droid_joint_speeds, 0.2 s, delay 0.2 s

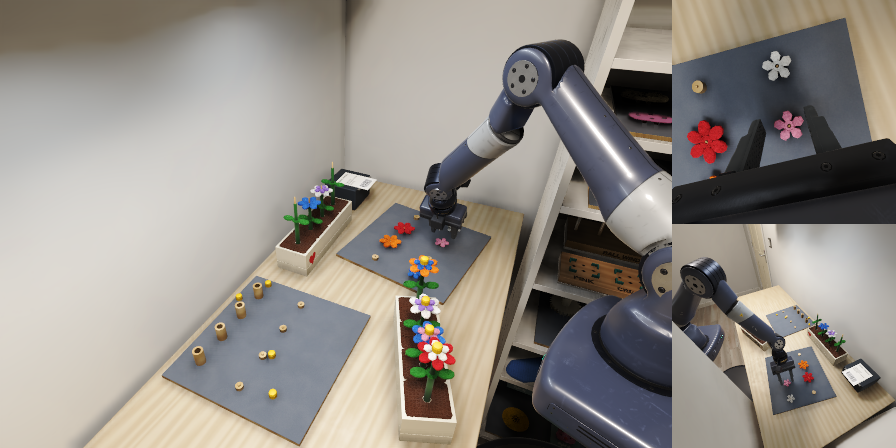R joints 12 64 79 -45 33 101, 569 -198 58, 11 -42 -90, -97 -25 0, 47. Torso joints 580. Base. Camera 86 654 733, 60 -56 -57, -68 -73 -1

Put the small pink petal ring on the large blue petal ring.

[0.00, 0.11, -0.06, -0.03, 0.01, 0.22, 0.57, 0.000, 0.000, 0.000, 0.00]
